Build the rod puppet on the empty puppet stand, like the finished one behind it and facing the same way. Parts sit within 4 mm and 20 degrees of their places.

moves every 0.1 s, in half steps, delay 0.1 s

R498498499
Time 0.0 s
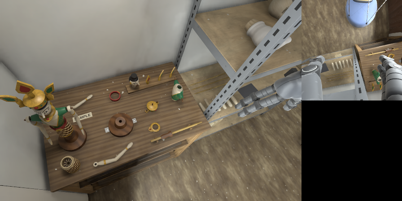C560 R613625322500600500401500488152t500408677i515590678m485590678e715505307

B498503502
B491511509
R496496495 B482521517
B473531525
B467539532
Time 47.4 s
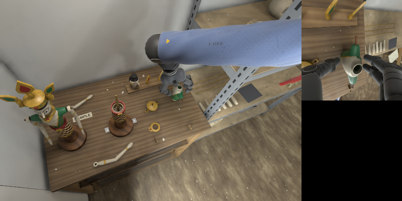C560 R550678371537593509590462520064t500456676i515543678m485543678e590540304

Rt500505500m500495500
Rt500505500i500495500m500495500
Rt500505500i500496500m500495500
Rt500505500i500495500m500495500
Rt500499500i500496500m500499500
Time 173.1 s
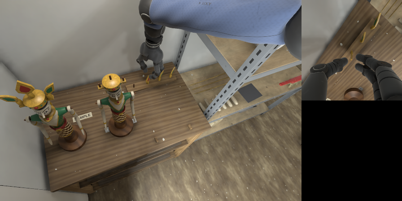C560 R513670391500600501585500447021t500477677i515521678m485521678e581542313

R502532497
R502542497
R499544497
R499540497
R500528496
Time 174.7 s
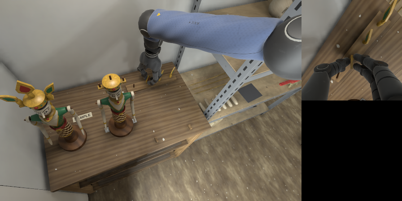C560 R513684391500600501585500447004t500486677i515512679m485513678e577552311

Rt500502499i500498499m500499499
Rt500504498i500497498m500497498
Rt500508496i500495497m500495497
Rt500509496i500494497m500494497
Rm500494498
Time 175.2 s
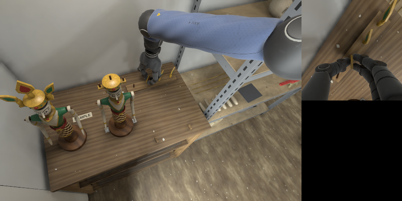C560 R513684391500600501585500447001t500487677i515511678m485512678e577552311

Ri500493498
hold
hold
hold
R500486496
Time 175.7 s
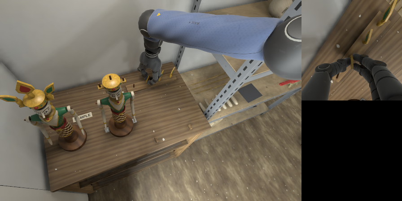C560 R513684391500600501585500447001t500488677i515510679m485512678e577552311

R500474496
R498458495500502500500
R496446491
R492422482500506500500
R489404471498510499500
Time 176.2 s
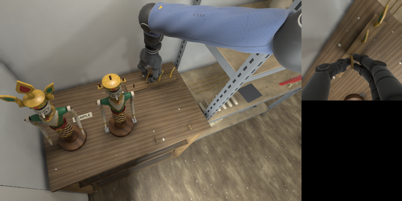C560 R513675390500600501584501446001t500488677i515510679m485512678e582543313

R484390463498514499500
R479386456498516499500
R476386452498518499500e510436499
R475386450497520498500
R474386449497522498500
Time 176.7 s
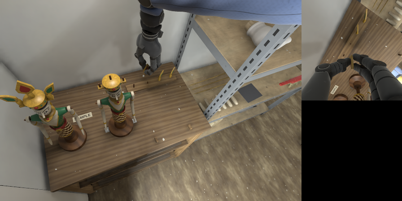C560 R508647380500600501575501434001t500488677i515510679m485512678e590524314

R472388448497524498500e491432491
R470390442497524498500e483416486
R468390439497524496500e479410479
R467394436497524496500e480420478
R468396434497524498500e480420475
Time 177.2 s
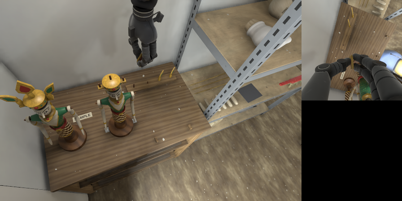C560 R500618365501600500560499420001t500488677i515510679m485512678e590502310

R466400430498524499500e478422474
R463404427498522499500e475422470
R460410420497522498500e469428469
R457416417497520498500e468430466
R455432413498516499500e470448472
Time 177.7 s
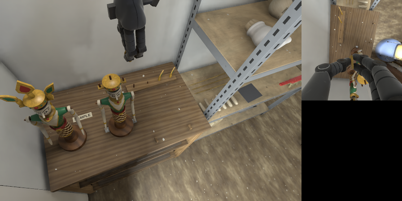C560 R491593346502600498541498409001t500488677i515510679m485512678e586480302

R457450414498514499500
R464476429498510499500
R474498449498506499500e475492491
R484514471e477492492
R493514487e487496495
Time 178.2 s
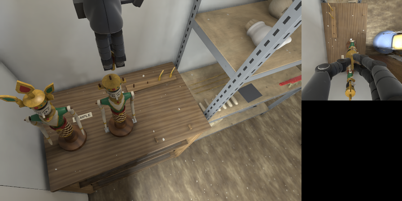C560 R482586329502600498532497405001t500488677i515510679m485512678e582473297

R498508495e493502501
R500502496
hold
hold
hold
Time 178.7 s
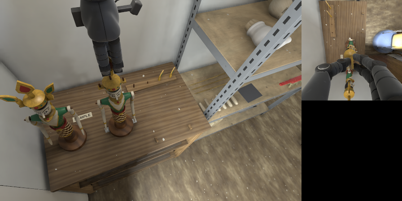C560 R482588328502600497533497405001t500488677i515510679m485512678e581473297

R497498498499500497500
R491500500497500494500
R488504500496500491500i500493496
R488504500494500490500
R489504499496500491500
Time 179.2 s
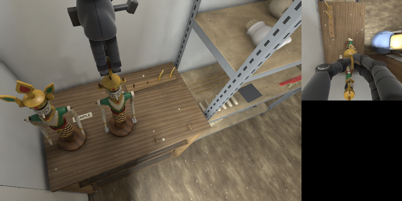C560 R480589329507600495532493406001t500488677i515510678m485512678e573474296

R495506497498500495500
R500508496
R502508497
R502508497
R500510496
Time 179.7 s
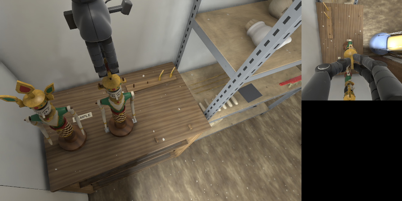C560 R480591329510599493532490406001t500488676i515510678m485512678e570475296

R497510496
R497508496
R500508496
R502506497
hold
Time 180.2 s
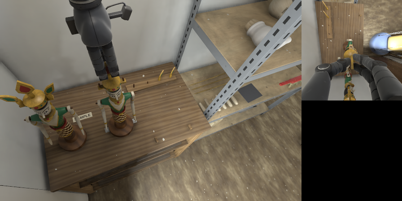C560 R480595329510599493532490406001t500488676i515510678m485512678e570477297

hold
hold
hold
hold
Rt500507497i500494498
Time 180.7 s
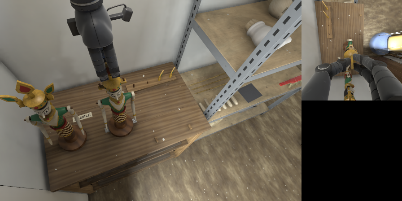C560 R480595329510599493532490406001t500488676i515510678m485512678e570477297

Rt500503499i500497499m500497499
Rt500499500i500501500m500501500
Rt500498500i500502500m500502500
Rt500497500i500503500m500503500
Rt500496500i500504500m500504500
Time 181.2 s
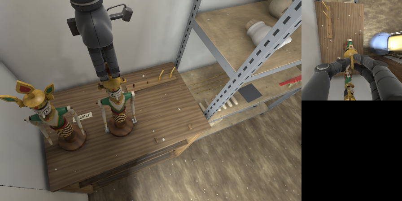C560 R480595329510599493532490406005t500485677i515513678m485514678e570477297

Rt500494500i500506500m500506500
hold
Ri500504500
Rm500501500
hold
hold
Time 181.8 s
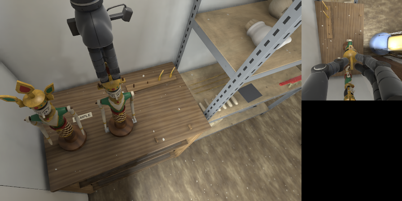C560 R480595329510599493532490406017t500479677i515519678m485520678e570477297

R497486496
R497472498
R496454500
R496446500t500498500i500502500m500501500
R503454502
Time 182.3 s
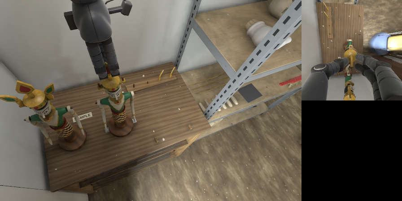C560 R479588329510599493532490406018t500479677i515519678m485520678e570473294

R519476504e507488495
R543506510500496500500m500501500
R563532515503492499500
R578556521505488498500
R585570529505486498500
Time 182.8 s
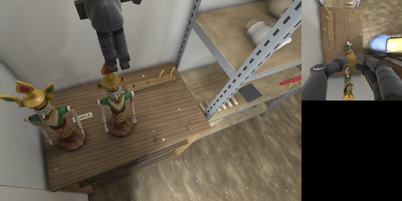C560 R489589333510599495536492407021t500478677i515521678m485521678e581473297

R583578535505484498500e554530526
R579580539508480498500
R571582544508478498500e540546527
R567584549508478498500e542570535
R562586557509478496500e534572533
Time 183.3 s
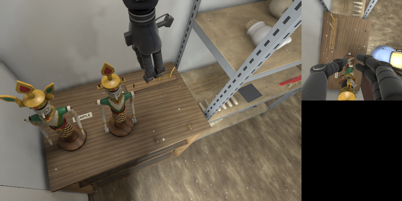C560 R511611344512599503551496414021t500477677i515521678m485521678e594483304

R557588562511478497500e530578533
R548588566511476497500e520580530
R543588567510476494500e517594530
R533588571510478494500e502588524
R527588575510478494500e497592521
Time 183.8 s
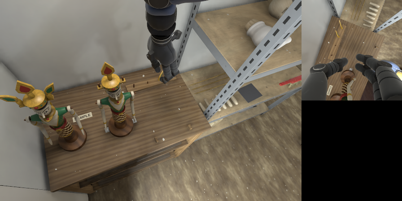C560 R525635363515598513568499427021t500477677i515521678m485521678e600504311

R520588580510478494500e486592517
R516586582509480496500e484600516
R508584585509482496500e475602511
R502582583509484496500e467604507
R496574573506488497500e458598502
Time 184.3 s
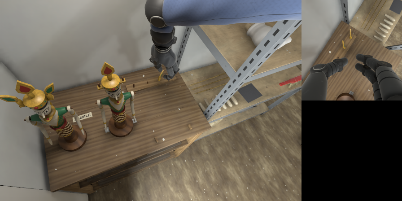C560 R529660385517596521580499440021t500477677i515521678m485521678e595528315

R493562558506492497500
R493544533505494498500
R492526509
R497508501
R499502497
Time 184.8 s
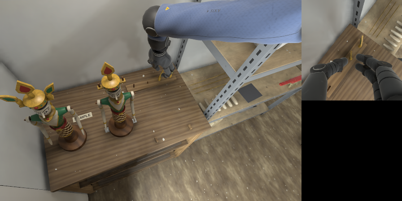C560 R529673396518595525584499445021t500477677i515521678m485521678e588539314

hold
hold
hold
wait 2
R502508501
R503520506500498500500
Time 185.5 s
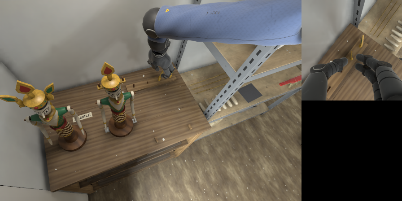C560 R529674397517595525584500445021t500477677i515521678m485521678e588540314

R506536510
R508544511502498501500
R508540507
R504522505
hold
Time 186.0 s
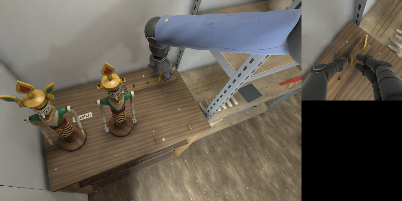C560 R530684400517595526584500446021t500477677i515521678m485521678e586547314

hold
Rt500504500i500496500m500495500
Rt500505500i500495500
Rt500505500i500495500m500494500
Rt500505500i500495500m500494500
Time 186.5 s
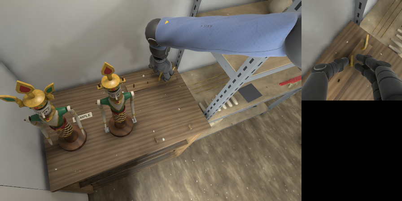C560 R530684400517595526584500446014t500481677i515518678m485517678e586547314

Rt500505500i500495500m500494500
Rt500505500i500495500m500494500
Rt500505500i500494500m500494500
Rt500501500i500499500m500498500
Rt500503498i500497498m500497498
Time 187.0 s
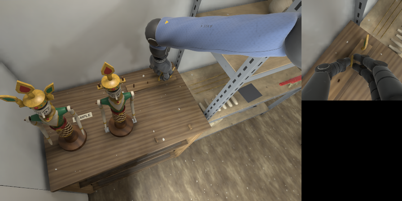C560 R530684400517595526584500446002t500487677i515512679m485511679e586547314

Rt500507497i500496498m500495497
Rt500509496i500494497m500494497
hold
Ri500494498m500493498
Rm500493497
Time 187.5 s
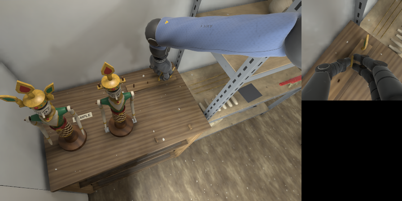C560 R530684400517595526584500446001t500487676i515512678m485510678e586547314

hold
hold
R499486497
R499474497
R498460495
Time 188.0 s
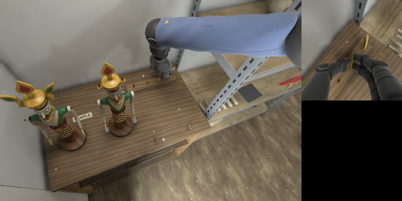C560 R530683400517595526584500446001t500487676i515512678m485510678e587546314

R495450488
R485432473499504497500
R475420459499508497500
R467410445499512497500
R462406437499516497500
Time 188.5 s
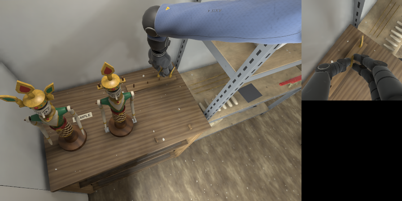C560 R527667394518595526582500443001t500487676i515512678m485510678e590534314

R457404433499518497500
R456406432499520497500e465452492
R458408431497520496500e451434486
R457406430498522495500e435416477
R456406427498522495500e432418474
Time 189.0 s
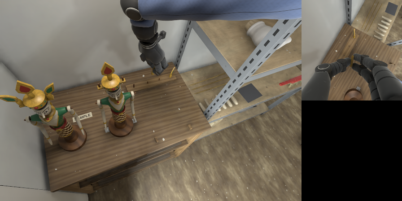C560 R516643376523595522572499431001t500487676i515512678m485510678e583515312

R455406429500522496500e431416468
R457408430500524496500e431420464
R458408428500524496500e428422460
R456410427498522495500e426420452
R455408429500520496500e422414443
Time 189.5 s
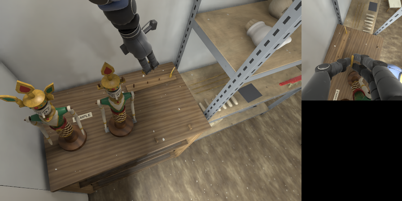C560 R505619358531593518556498417001t500487676i515512678m485510678e568491301

R454408426501518494500e426422440
R454410426501518494500e429426435
R458418428500516496500e438440443
R461428435499512497500e446448445
R467448447499508497500e454460451
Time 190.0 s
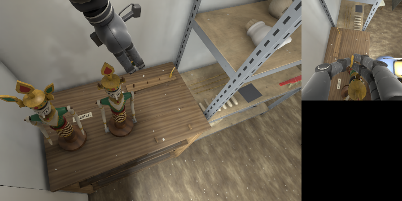C560 R494597340536592514543497410001t500487676i515512678m485510678e553470286

R476468461499506497500e462478465
R489490478
R496506491500502500500
R500508496
R500502496
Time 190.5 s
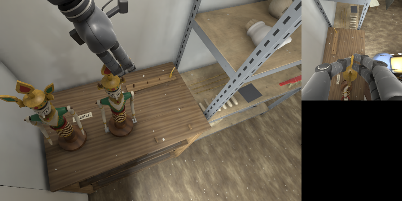C560 R490593333538592513540497408001t500487676i515512678m485510678e549467282

hold
hold
hold
hold
hold
